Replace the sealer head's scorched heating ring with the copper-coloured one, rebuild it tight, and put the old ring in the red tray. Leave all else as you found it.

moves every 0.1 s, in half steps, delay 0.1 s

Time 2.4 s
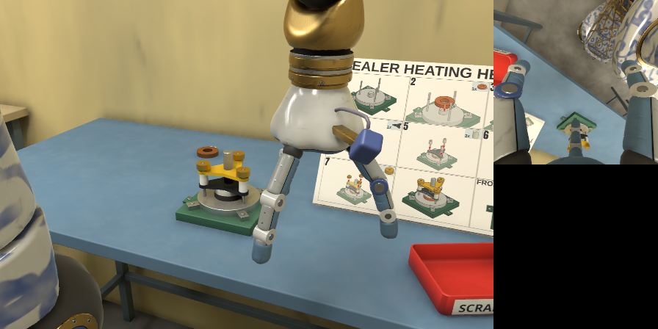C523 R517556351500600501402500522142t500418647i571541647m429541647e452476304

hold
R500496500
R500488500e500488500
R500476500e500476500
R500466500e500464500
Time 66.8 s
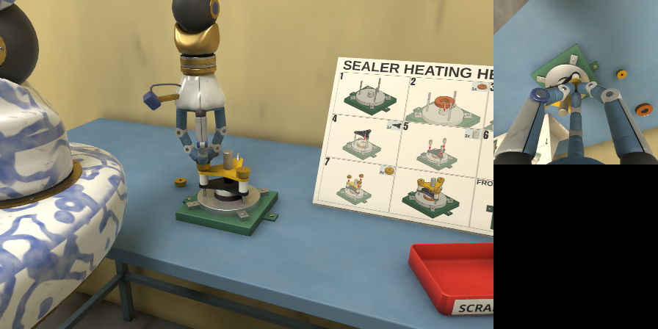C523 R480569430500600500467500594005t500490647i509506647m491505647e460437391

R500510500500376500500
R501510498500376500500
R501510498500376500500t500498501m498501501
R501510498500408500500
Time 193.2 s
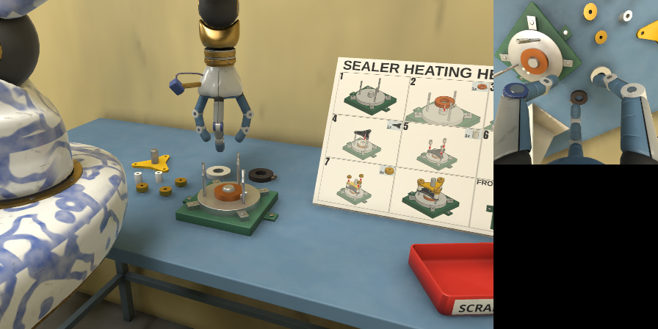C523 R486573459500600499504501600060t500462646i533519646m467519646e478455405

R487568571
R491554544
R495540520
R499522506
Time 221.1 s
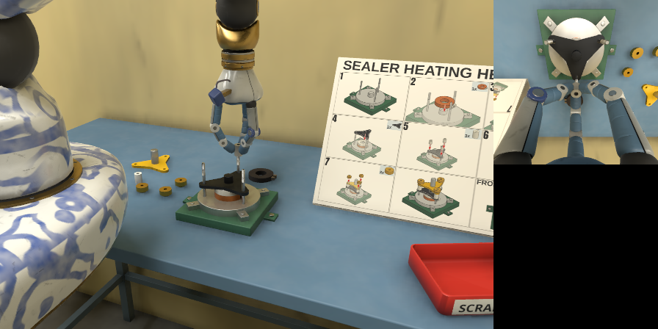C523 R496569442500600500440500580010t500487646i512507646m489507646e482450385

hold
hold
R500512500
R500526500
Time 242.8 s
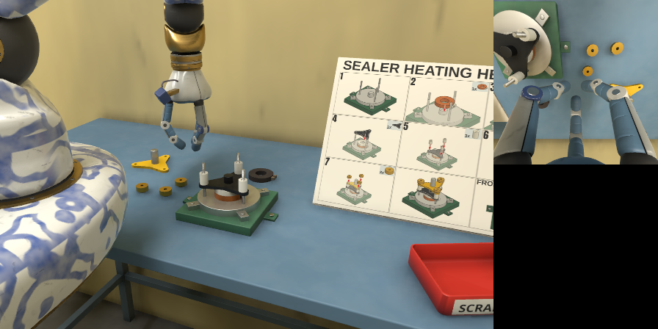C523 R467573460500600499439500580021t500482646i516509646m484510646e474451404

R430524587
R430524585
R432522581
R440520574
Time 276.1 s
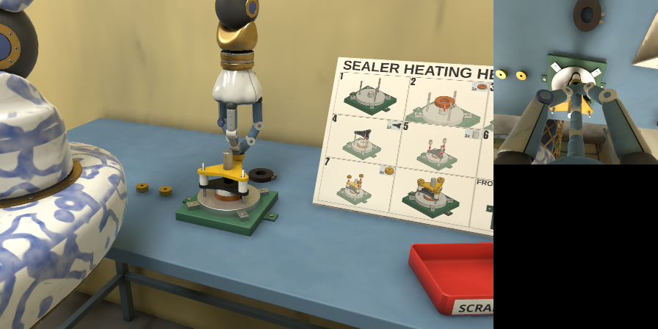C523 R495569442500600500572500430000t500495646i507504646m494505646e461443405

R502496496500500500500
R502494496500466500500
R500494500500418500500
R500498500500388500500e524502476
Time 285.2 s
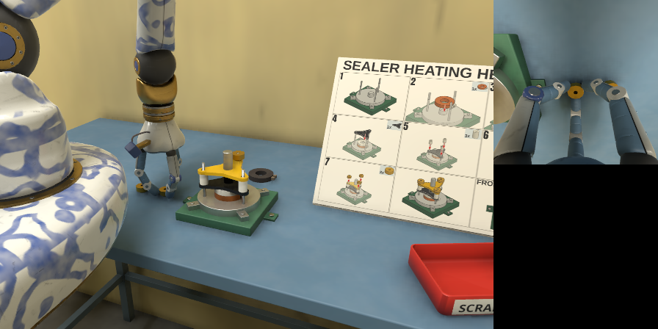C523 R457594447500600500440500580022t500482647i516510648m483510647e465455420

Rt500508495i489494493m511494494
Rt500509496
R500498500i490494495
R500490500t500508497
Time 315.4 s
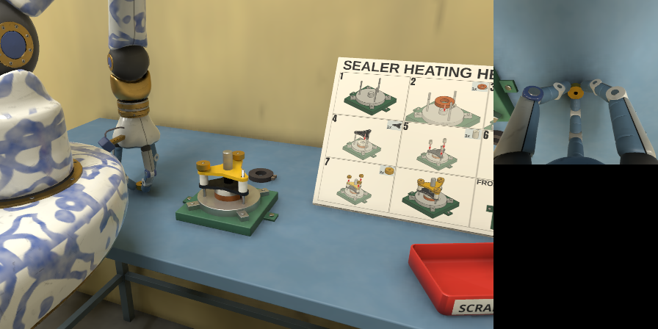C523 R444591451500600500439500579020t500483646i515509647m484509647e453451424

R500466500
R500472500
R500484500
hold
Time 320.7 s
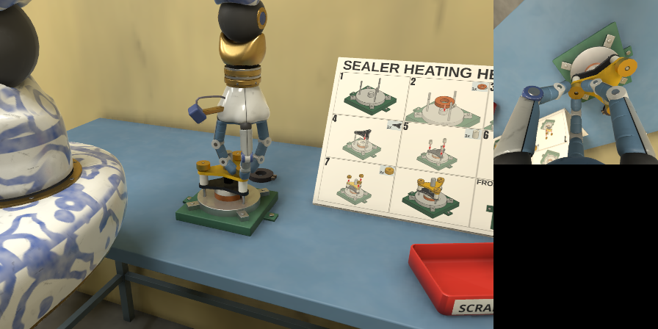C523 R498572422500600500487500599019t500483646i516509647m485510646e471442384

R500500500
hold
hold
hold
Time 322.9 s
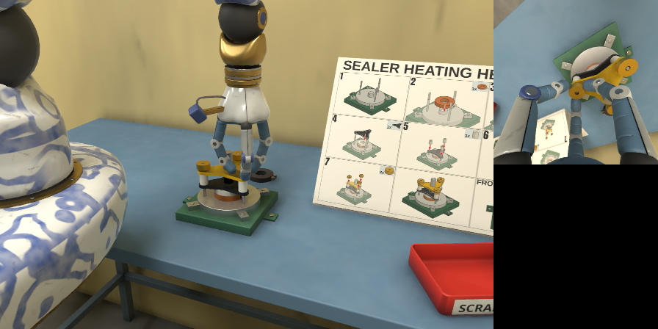C523 R498570422501600500487500599026t500480646i519511646m482511647e470441383

R502458501500476500500
R500468500500448500500t500505500i496497500m505497500
R500484500499418502500t500506500i495497500m505497500
R500494500499398502500t500506500i495497500m505497500
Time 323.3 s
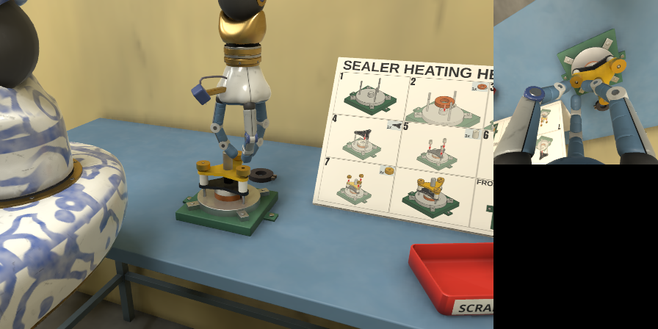C523 R498563422501600500460500592017t500484647i515509647m487508647e467438379

R502498501500392500500t500505500i495497500m505497500
R500500500500394500500t500506499i494497499m505497499
R498500499500392500500t500506499i494497499m505497499e524514467
R500506500500392500500t500505500i495497500m505497500
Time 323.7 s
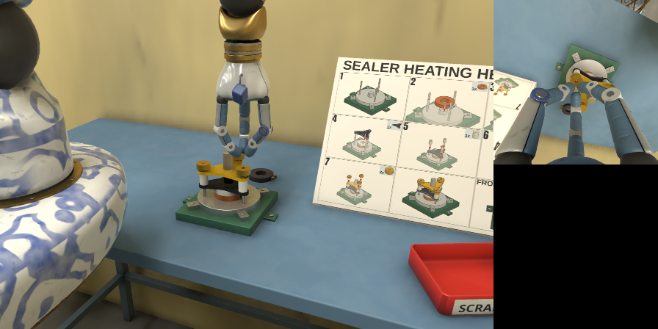C523 R498562422501600500407501537003t500492647i509505647m492505647e471440373

R500514500500392500500t500504500i496497500
R500520500500392500500t500503499i496497498m504497498
R500520500500394500500t500506497i493496496m507496496
R500522500500422500500
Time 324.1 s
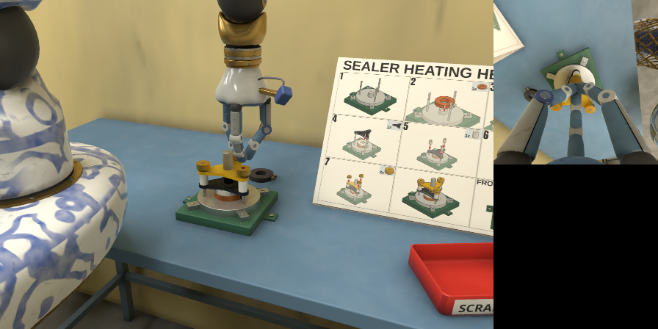C523 R498566422501600500409500459000t500493648i507504648m494504648e478446368

R500524500502464501500m507496496
R500518500500522500500
R500512500500578500500i494496497
R500512500500612500500t500509496i490494494m510493494
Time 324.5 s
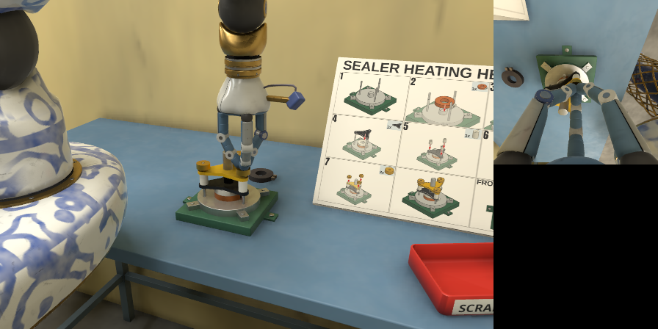C523 R498568422500600500414500449000t500494647i507504647m494504647e479446369

R500512500500624500500t500511494i487492492m513492492
R500512500500622500500
R500512500500622500500e484492535
R500512500499624502500
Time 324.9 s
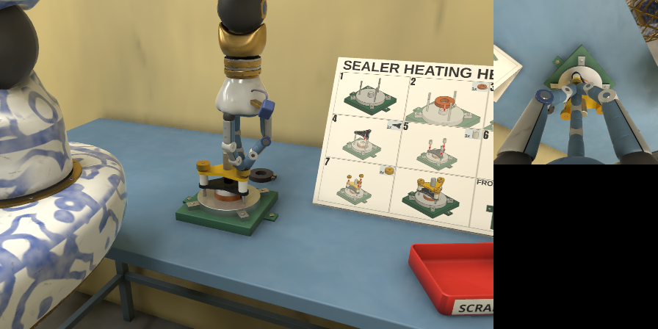C523 R498568422501600501405501533000t500494647i507504647m495504647e474442377

R500512500499624502500
R500512500500624500500
R500512500500624500500
R502512501500624500500
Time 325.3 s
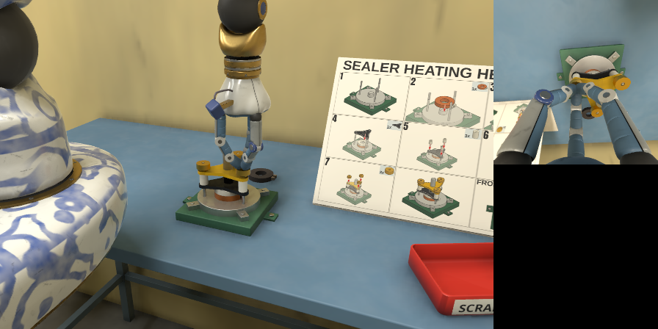C523 R498568422501600501466500594000t500494647i507503647m495504647e469440383

R502512501499624502500
R502512501500624500500
R502512501500624500500
R502512501500624500500
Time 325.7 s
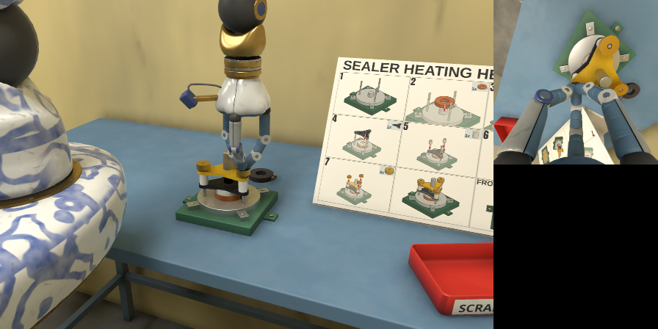C523 R498568422501600500552499586000t500494647i507503647m495504647e465439389

R503512499500624500500
R503512499500624500500e492504527
R503512499500622500500e495504526
R503512499498624499500e491504529
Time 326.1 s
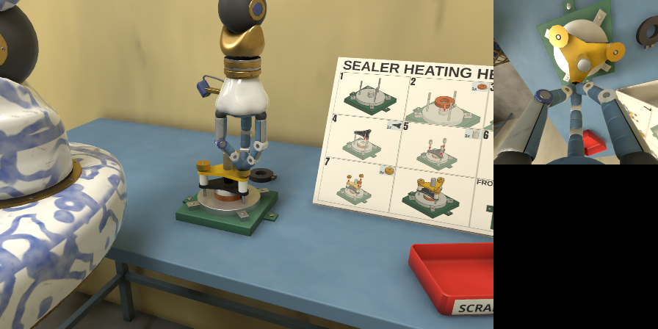C523 R498568422500600501599500514000t500494647i507503647m495504647e462439394

R503512499498622499500t500511495
R503512499500624500500
R503512499500624500500
R503512499498624499500
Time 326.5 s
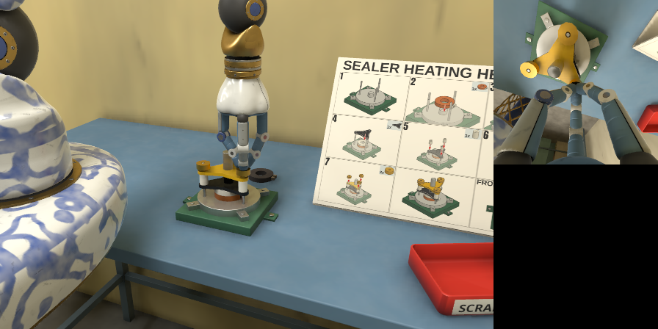C523 R498568422500600501574501432000t500494647i507503647m495504647e458439399

R501512498498624499500
R501512498498592499500
R502512496498544499500
hold
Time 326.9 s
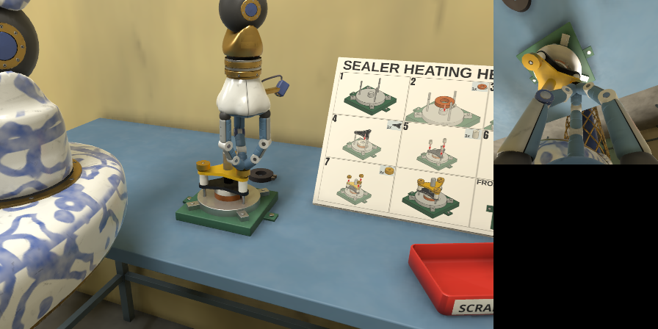C523 R498568422500600501510501401000t500494647i507503647m495504647e455439404

hold
R501504498
R501496498498494499500
R501494498498454499500
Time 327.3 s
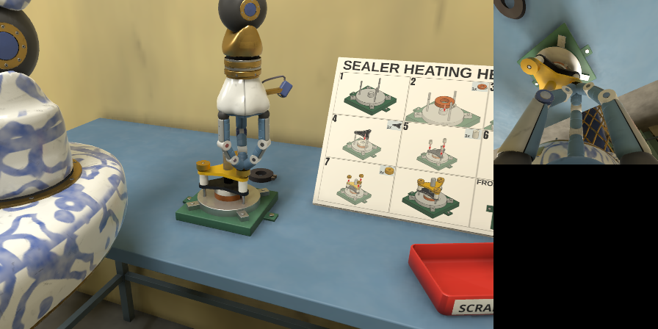C523 R498568422500600500509500400000t500494647i507504647m495504647e455439404

R503494499500408500500
R502498501500386500500
R502500501500382500500
R500500500500380500500
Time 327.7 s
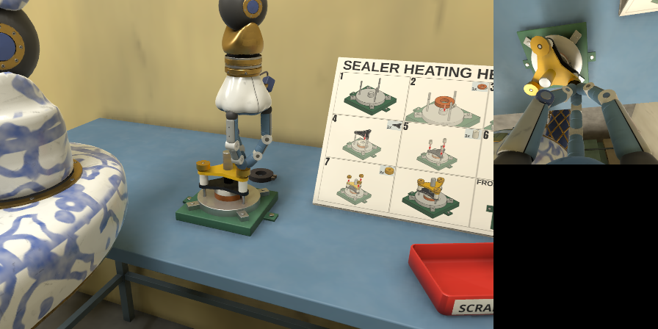C523 R498568422501600500568499427000t500494647i507504647m495504647e457438399

R500500500502378501500
R500500500501380503500
R500500500499380502500t500508496i490494495m509493495e521500472
R500500500500380500500t500504498i494497497m505496497
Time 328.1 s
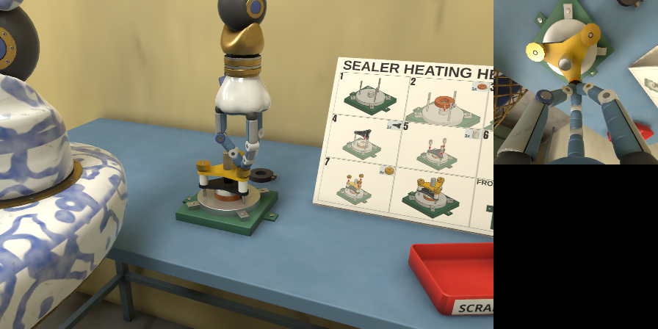C523 R498568422500600500600500508000t500494647i507504647m495504647e461438394

R500500500500380500500
R500500500500382500500i494497497
R500500500499380502500
R500500500499380502500
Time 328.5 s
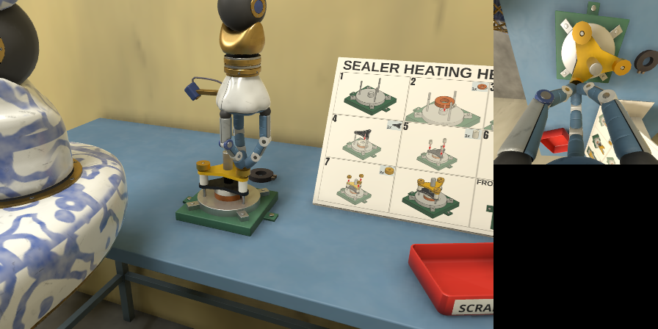C523 R498568422501600500557500582000t500494647i507504647m494504648e464439389

R500500500502380501500m506497497
R499500502502382501500t500504497
R500500500500380500500
R502500501500380500500e523510469
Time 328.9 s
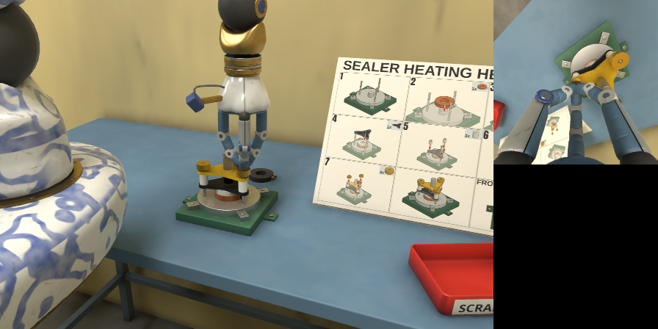C523 R498568422500600500472500596000t500493647i507504648m494505648e468440383

R500500500500382500500
R500500500500380500500
R500500500500380500500i495497497
R500500500500380500500m505497497
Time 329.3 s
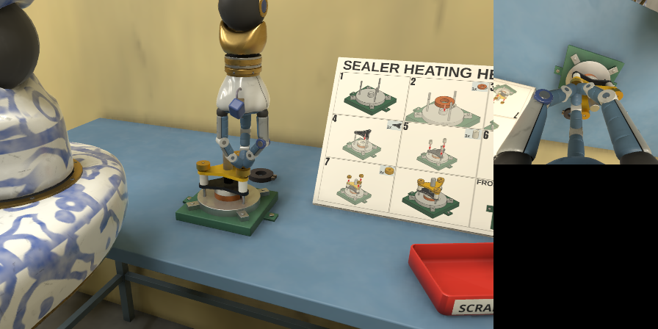C523 R498568422500600500413500549000t500493647i507504647m494505648e472441378

R500500500500388500500
R500508500500428500500
R500516500500482500500t500504498m505497497
R500512500500546500500
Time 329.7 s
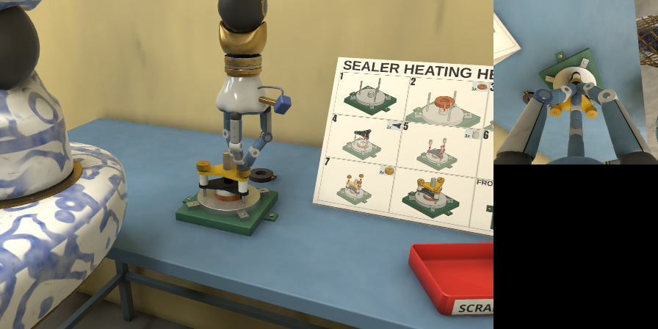C523 R498568422500600500403500477000t500493647i507504647m494504647e476444373

R500510500500596500500
R500510500500620500500t500507496i491495495m509495495
R500510500500622500500t500510495i487493493m512493493e486494531
R500510500500622500500
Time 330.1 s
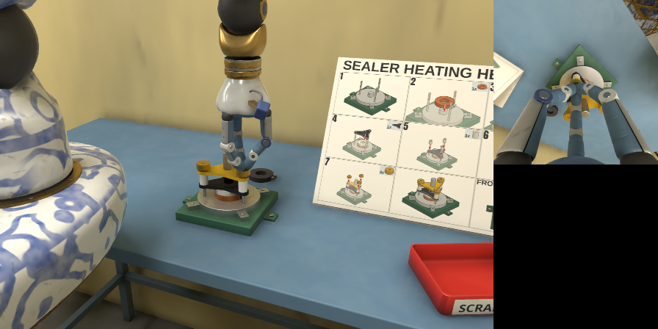C523 R498569422501600500409500541000t500493646i507503647m495504647e472442379

R500510500500624500500t500510495
R502510501500624500500t500510495m512492493
R502510501500626500500t500511495i487493493
R502510501500626500500
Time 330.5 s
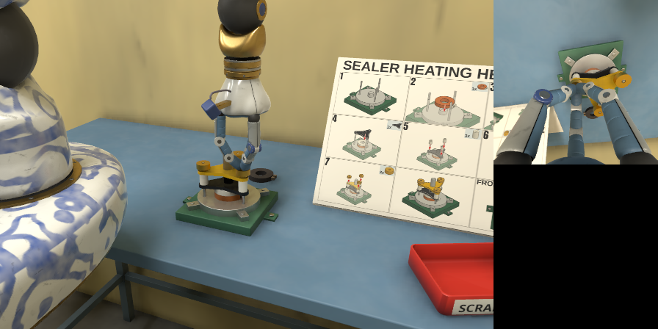C523 R498569422500600500474500596000t500494646i507503647m495504646e468440385

R502510501500624500500
R502512501500624500500
R502512501500624500500
R503512499500624500500
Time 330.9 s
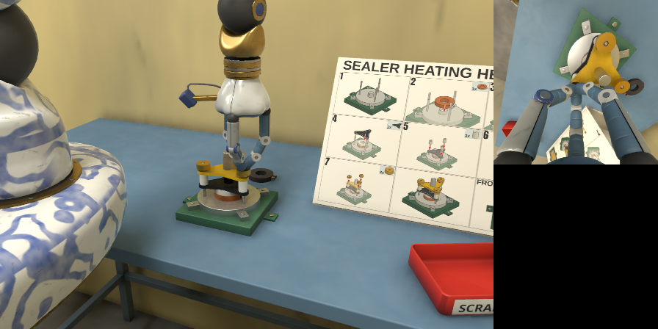C523 R498569422500600500559499581000t500494647i507503647m495504647e464439391

R503512499500624500500
R503512499498624499500
R503512499498624499500
R503512499498624499500e492506527
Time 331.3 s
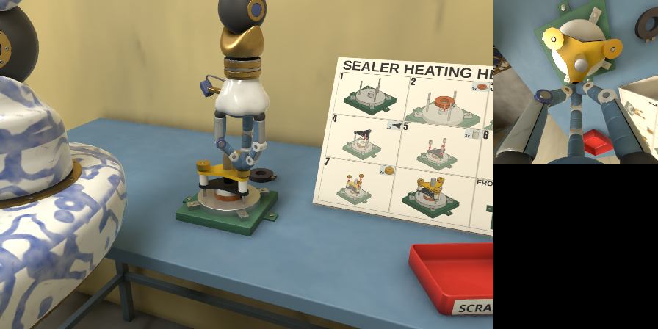C523 R498569422500600500600500506000t500494647i507503647m495504647e460439397

R503512499500624500500
R503512497501624498500
R502512496498624499500
R501512498498624499500
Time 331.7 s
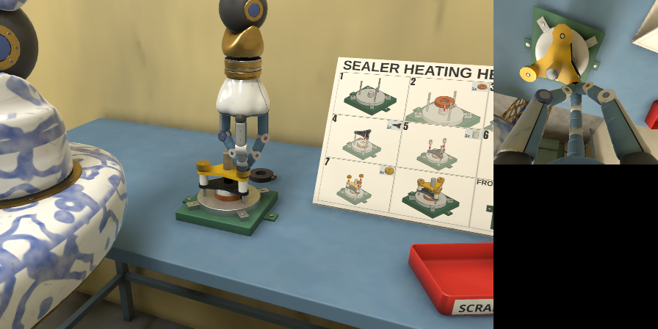C523 R498569422500600501567500426000t500494647i507503647m495504647e457439402

R501512498498614499500
R502512496498574499500
hold
hold
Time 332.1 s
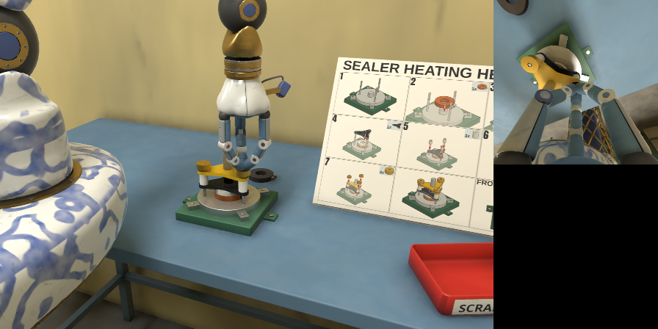C523 R498569422500600501509501400000t500494647i507503647m495504647e454440405

hold
R501502498
R501496498498494499500
R501494498500454500500
